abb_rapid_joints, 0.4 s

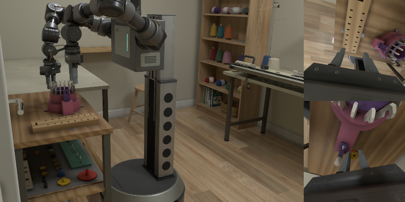R joints 109 16 -123 104 -59 10 -129, 509 -145 96, 1 0 -100, 82 57 1, 24. L joints 122 33 -117 117 -71 20 -10, 473 240 212, 0 0 -100, -2 -100 0, 55. Torso joints 684. Base. Camera 807 1631 531, -45 -85 -29, -88 47 2
T_ROB_R: MoveAbsJ [108.5,16.0,-122.7,104.5,-59.3,10.2,-128.7], vmax, fine, tool0;
T_ROB_R: g_MoveTo 24.0;
T_ROB_L: MoveAbsJ [122.3,33.3,-116.6,117.4,-70.7,19.9,-10.0], vmax, fine, tool0;
T_ROB_L: g_MoveTo 54.9;
Set_torso [683.6];
Set_base [0.0,0.0,0.0];

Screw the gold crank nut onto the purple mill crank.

T_ROB_R: MoveAbsJ [110.0,17.5,-121.7,113.2,-59.3,8.1,-130.6], vmax, fine, tool0;
T_ROB_R: g_MoveTo 16.2;
T_ROB_L: MoveAbsJ [122.3,33.2,-116.6,117.4,-70.7,19.9,-10.0], vmax, fine, tool0;
Set_base [0.2,0.0,0.0];
